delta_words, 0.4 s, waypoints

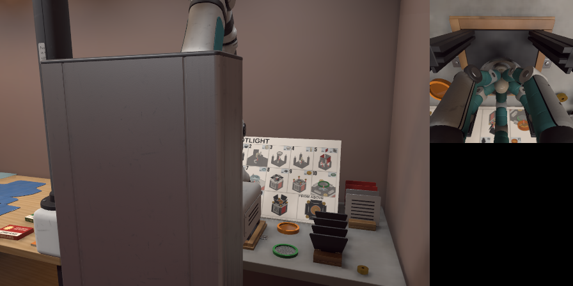R 51 382 993, 1 100 1, -27 0 96, 15, tips 0 -16 146, 15 -5 146, 9 13 147, -9 13 146, -15 -5 146. Base. Camera 1262, 0 17 99, 100 1 0

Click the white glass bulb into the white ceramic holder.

R up 4 tipaway 0 close 14t500515491i478506486m488480485r512483487l522508485 B500500500
